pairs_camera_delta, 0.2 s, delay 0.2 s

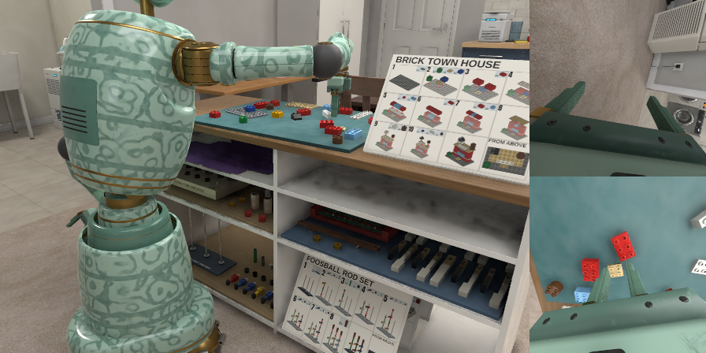R 237 -217 1390, 0 94 35, 30 -34 89, 29. L -723 236 1601, -76 59 27, -59 -80 11, 110. Base. Camera 1148, -1 -93 -36

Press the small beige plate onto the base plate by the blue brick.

R: position x=+18 y=+11 z=-14 rotation rx=-0.5 ry=+2.2 rz=+0.3 | L: position x=+0 y=+0 z=+0 | base forward=+0 left=+0 turn_left=+0.0
